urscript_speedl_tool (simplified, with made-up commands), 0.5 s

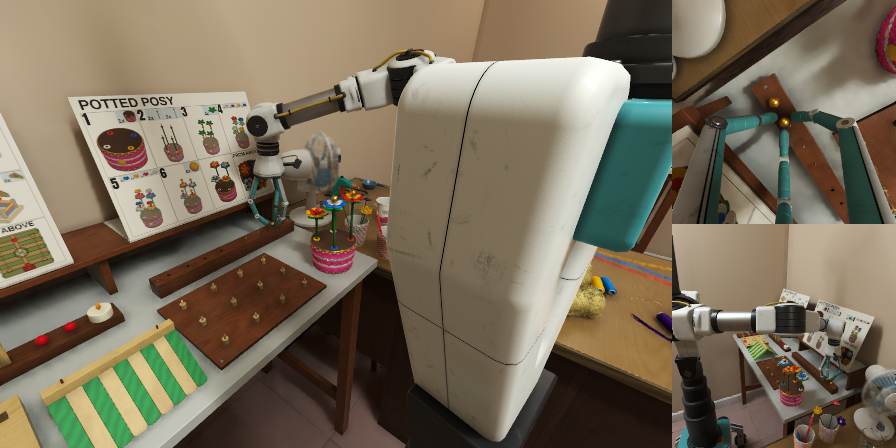R -174 413 818, 0 100 0, -14 0 -99, 23, tips 0 -18 199, 16 9 200, -15 9 199. Base. Camera 459, 2 45 89, 100 -4 0

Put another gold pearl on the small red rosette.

speedl(in_tool([0.001, 0.001, 0.002, 0.00, 0.00, 0.00]), a=5)
rq_move(234)
set_thumb([0.000, 0.010, -0.001])
set_index([-0.008, -0.006, 0.000])
set_middle([0.009, -0.005, 0.001])
set_base([0.000, 0.000, 0.000])
